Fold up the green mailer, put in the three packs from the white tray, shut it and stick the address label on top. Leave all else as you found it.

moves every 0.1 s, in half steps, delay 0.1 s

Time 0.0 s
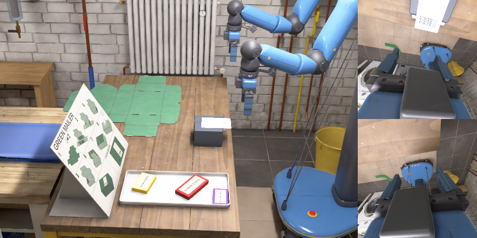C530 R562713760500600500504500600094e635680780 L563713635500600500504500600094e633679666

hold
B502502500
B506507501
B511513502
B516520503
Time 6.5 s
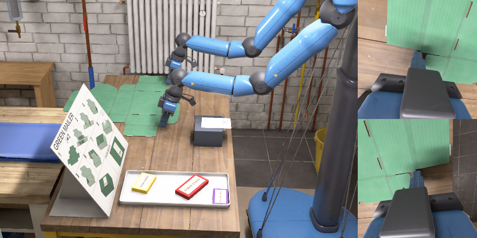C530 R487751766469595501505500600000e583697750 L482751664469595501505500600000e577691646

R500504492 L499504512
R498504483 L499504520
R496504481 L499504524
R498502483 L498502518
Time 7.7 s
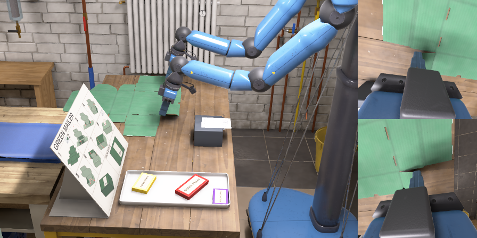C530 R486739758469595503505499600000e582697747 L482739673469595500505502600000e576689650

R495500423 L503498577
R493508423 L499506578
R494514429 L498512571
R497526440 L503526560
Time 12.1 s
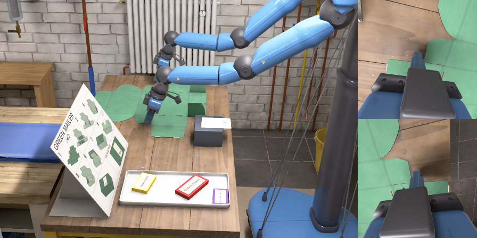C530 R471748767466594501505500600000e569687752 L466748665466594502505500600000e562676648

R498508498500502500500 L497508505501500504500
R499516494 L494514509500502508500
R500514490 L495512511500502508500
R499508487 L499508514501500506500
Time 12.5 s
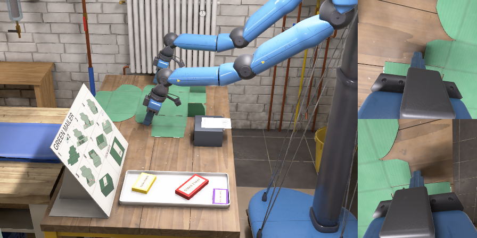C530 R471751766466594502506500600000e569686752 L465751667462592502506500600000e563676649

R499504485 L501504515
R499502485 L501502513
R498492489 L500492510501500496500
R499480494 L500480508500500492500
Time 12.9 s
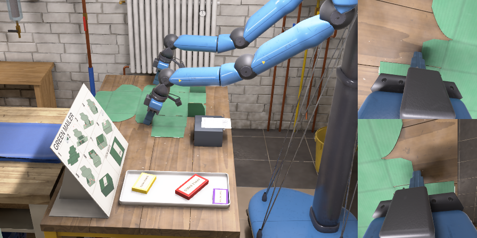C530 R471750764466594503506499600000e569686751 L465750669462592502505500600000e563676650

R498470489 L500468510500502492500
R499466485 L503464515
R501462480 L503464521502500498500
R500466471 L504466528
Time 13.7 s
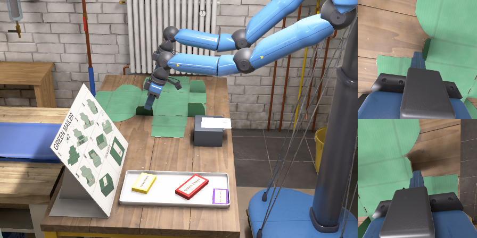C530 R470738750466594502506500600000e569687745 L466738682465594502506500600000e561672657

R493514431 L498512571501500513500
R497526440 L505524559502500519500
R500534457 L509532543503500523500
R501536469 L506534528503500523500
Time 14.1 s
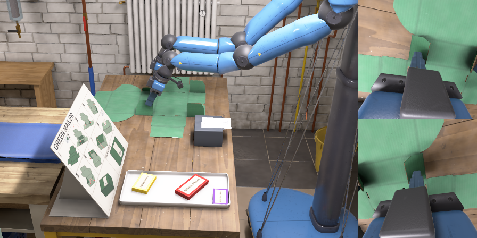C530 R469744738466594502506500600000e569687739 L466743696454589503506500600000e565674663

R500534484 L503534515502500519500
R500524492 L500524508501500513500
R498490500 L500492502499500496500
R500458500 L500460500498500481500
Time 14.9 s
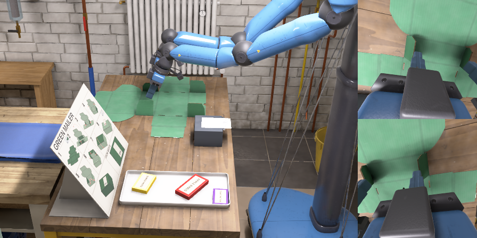C530 R473731738469595502506500600000e570688739 L468732701463593502506500600006e562668666

R617478535 L565516556499500487540
R630496507 L571540539499500485540
R633504492 L573558521499500485540
R633504485 L566558507501500488540
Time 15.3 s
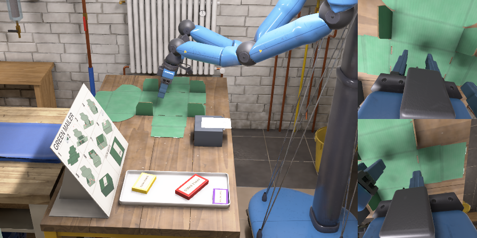C530 R500728741474597501506501600000e589701741 L483740710472596501506501600063e569674670

R633508485 L541538501500500492527
R631516491500500500500
R621538501500500502500
R603552509
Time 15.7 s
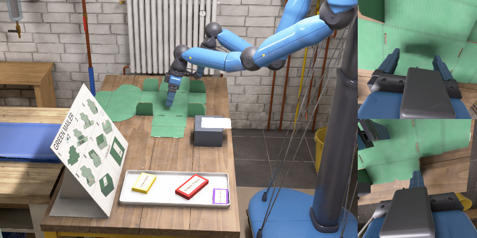C530 R528732739473596501506500600000e616710741 L488745710476597501506500600090e571677670

R564538508500500500500
R528516502
R506506499
hold
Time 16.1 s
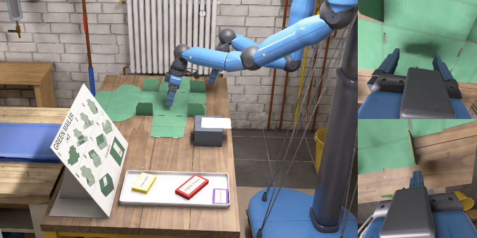C530 R537737740473596501506501600000e627711741 L489745710476597501506500600090e571677670

hold
hold
hold
hold
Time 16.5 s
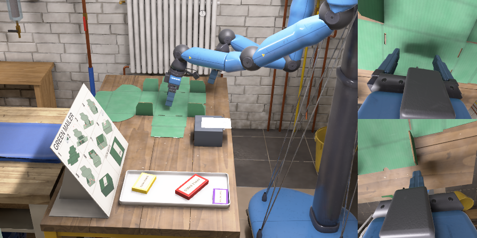C530 R537738740473596501506500600000e627711741 L488745710476597501506500600090e571677670

R502498498
L500500498
hold
hold
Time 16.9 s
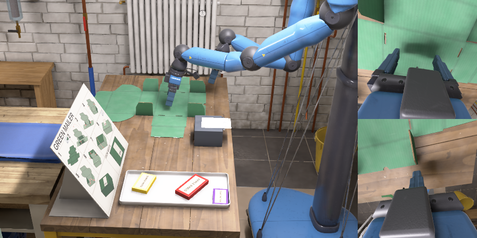C530 R537737740473596501506500600000e627711741 L488745710476597501506500600090e571677669

L502498500
hold
L500508500
L498524498
L498530498
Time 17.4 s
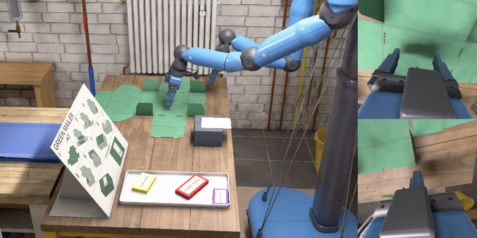C530 R537737740473596501506500600000e627711741 L489746710476597501506500600090e571676670

L498522498
R494504501 L500514500502502502500
R480510499 L502512500
R474512498 L502514498500500502500
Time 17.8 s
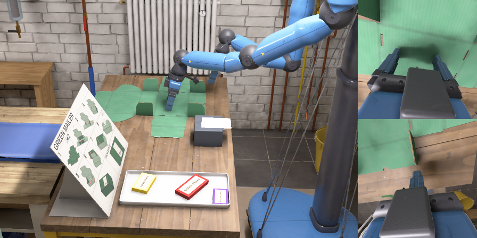C530 R536738740473596501506500600000e625711741 L488750710475597502506500600090e570676670

R478510499 L502518498
R479502501 L502520498
R477490503
R469484503
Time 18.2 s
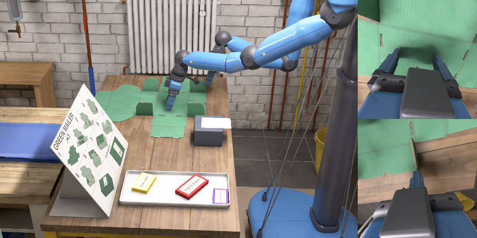C530 R532739740473596501506500600000e621710741 L488750710473596502506500600090e570675670

R462482504
R454480502
R450482503
R446486504
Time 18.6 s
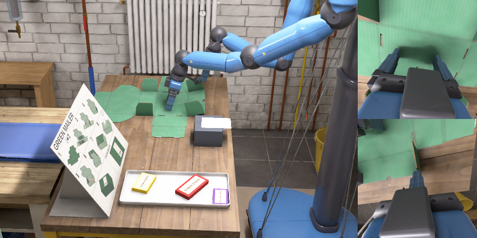C530 R525734740473596501506500600000e612709741 L488750710473596502506500600090e570675670

R444492504
R441498505
R441504505
R442508503
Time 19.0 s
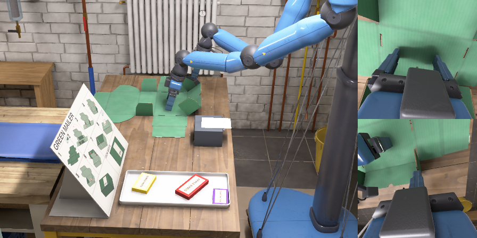C530 R514730741473596501506500600000e601706741 L488750710473596502505500600090e570675670

R441510505
R446516504500500500500
R454518504
R455502508
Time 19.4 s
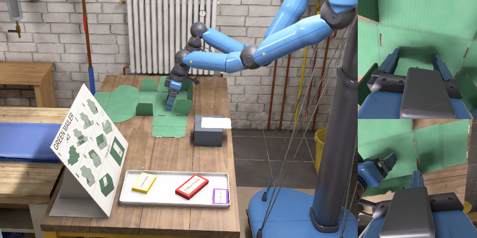C530 R502730742472596502506500600000e592702741 L488750710473596502506500600090e570675670

R447466515
R423452515
R391474512
R377498509
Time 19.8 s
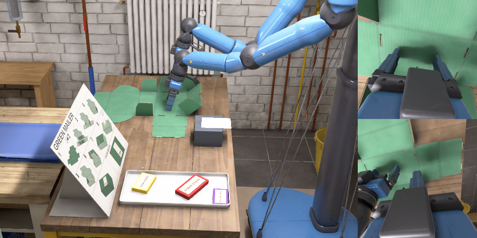C530 R488724744473596501506500600000e576693742 L488750710473596502506500600090e570676670

R382508506501500504500
R390514506501500506500
R405532505501500513500
R413552505501500521500
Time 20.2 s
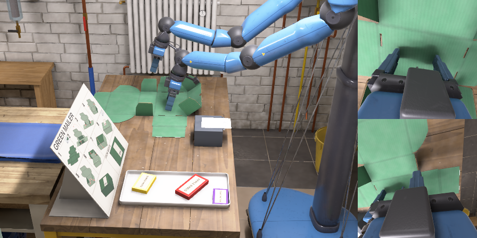C530 R463726746470595502506500600000e559676743 L488750710474596502506500600090e570676670

R431552505501500521500
R462528504
R485510501499500506500
hold
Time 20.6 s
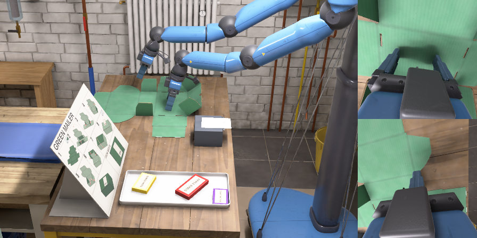C530 R452734746460592502506500600000e554670743 L488750710474596502506500600090e570675670

hold
hold
hold
hold
R496504501
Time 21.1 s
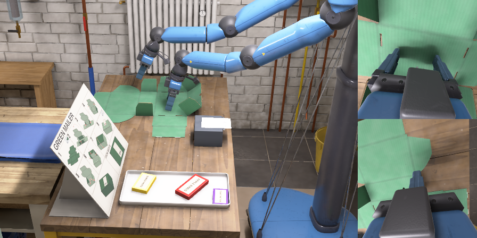C530 R452734746459591502506500600000e555670743 L488750710474596502506500600090e570676670

R494506501
R494506501
hold
hold
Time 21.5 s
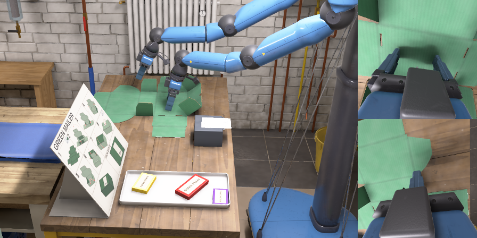C530 R451735746459591502506500600000e554669743 L488750710474596502506500600090e570676670

hold
R502510498500496500500
R507516495500494498500
R511516496501496496500
R513512497500498492500
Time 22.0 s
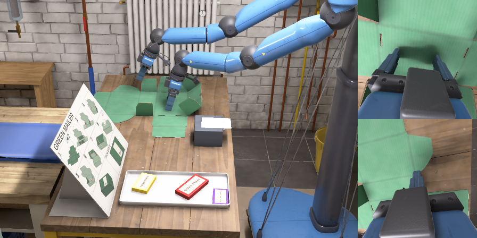C530 R453737746460592501503500600000e555671743 L488750710474596502506500600090e570676670

R516502500499498485500
R525496500500500482500
R533490501500500482500
R539490499499500485500
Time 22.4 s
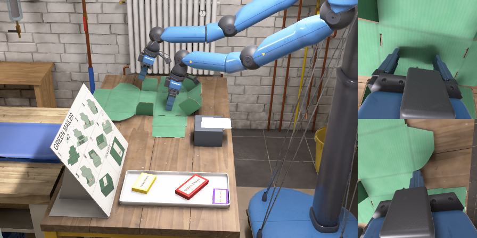C530 R456734746467594501503500600000e554670743 L488750710474597502506500600090e570676670

R545494500498500489500
R549498499
R556504498
R558510499
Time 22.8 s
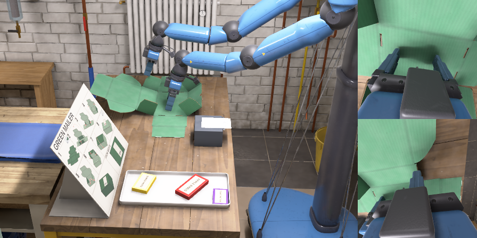C530 R464729745470595501502500600000e562680743 L488750710474596502506500600090e570676670

R558518499
R555524500
R551530499
R545534500
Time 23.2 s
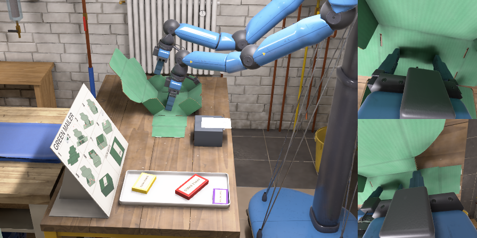C530 R477729745471596501502500600000e572690743 L488750710473596502506500600090e570675670

R537536500
R529534500
R516528500
R510524500
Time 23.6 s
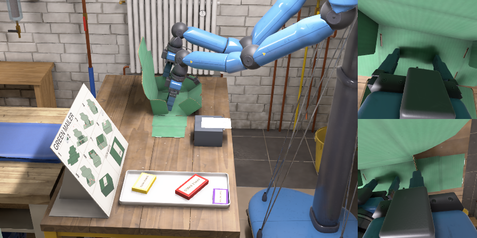C530 R485732745471596501502500600000e579695743 L488750710473596502506500600090e570676670

R504522501
hold
hold
L505492495499498496460
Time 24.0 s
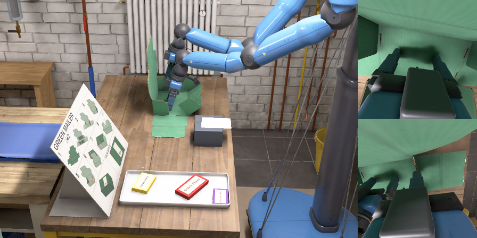C530 R486733745471596501502500600000e580695743 L488750710473596502506500600090e570676670

L510464494499496496460
L503440497500496498460
L506438493500498498460
L512440482501498506460
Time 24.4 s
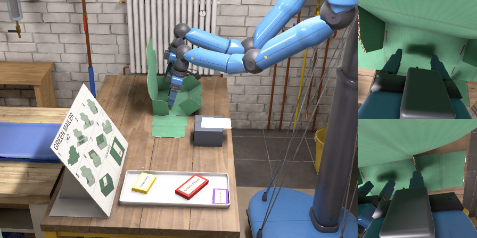C530 R486733745471596501502500600000e580695743 L490741709475597501504500600064e574681668

L521442470501500515460
L530442460500500516460
L541446446498500516460
L554456434499500512465
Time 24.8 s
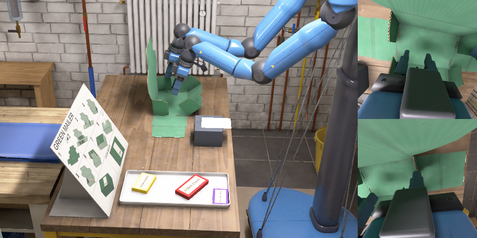C530 R486733745471596501502500600000e580695743 L496727701464593502504499600028e586693660

L566482425
L569508423498500498500
L538524451
L502528484
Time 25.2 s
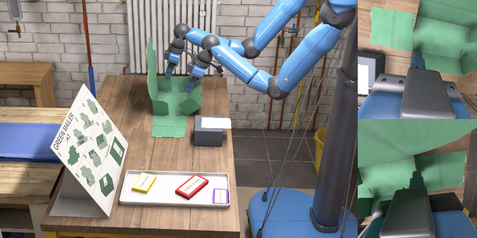C530 R486733745471596501502500600000e580695743 L510724687461592502504500600000e597702652

L487524501
L485518503498498498500
L469510499499498494500
L453506499500500492500
